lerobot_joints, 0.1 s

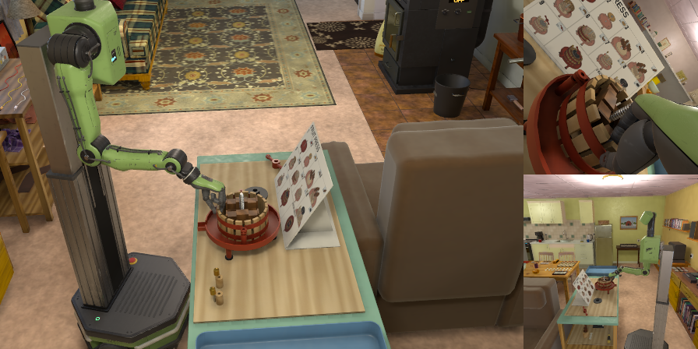R joints -2 2 96 -46 -21, 510 -189 147, 21 -26 -94, 95 30 13, 0, tips 16 37 124, 16 56 125, 7 45 63, -10 43 55. Torso joints 929. Base. Camera 990 -1576 1292, -19 80 -57, 98 22 -1
{"j1.pos": -1.8, "j2.pos": 2.3, "j3.pos": 95.8, "j4.pos": -46.5, "j5.pos": -21.3, "grip.pos": 0, "thumb_x.pos": 15.7, "thumb_y.pos": 37.4, "thumb_z.pos": 123.8, "index_x.pos": 16.2, "index_y.pos": 56.1, "index_z.pos": 124.5, "middle_x.pos": 6.6, "middle_y.pos": 44.7, "middle_z.pos": 62.9, "ring_x.pos": -9.8, "ring_y.pos": 43.5, "ring_z.pos": 55.5, "t1.pos": 928.8, "forward.pos": 0.0, "left.pos": 0.0, "turn_left.pos": 0.0}

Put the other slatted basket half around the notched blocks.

{"j1.pos": -0.8, "j2.pos": 2.4, "j3.pos": 95.8, "j4.pos": -49.7, "j5.pos": -21.2, "grip.pos": 0, "thumb_x.pos": 20.8, "thumb_y.pos": 66.8, "thumb_z.pos": 109.6, "index_x.pos": 22.1, "index_y.pos": 26.6, "index_z.pos": 108.8, "middle_x.pos": 6.6, "middle_y.pos": 44.8, "middle_z.pos": 62.9, "ring_x.pos": -9.8, "ring_y.pos": 43.6, "ring_z.pos": 55.5, "t1.pos": 928.7, "forward.pos": 0.0, "left.pos": 0.0, "turn_left.pos": 0.0}
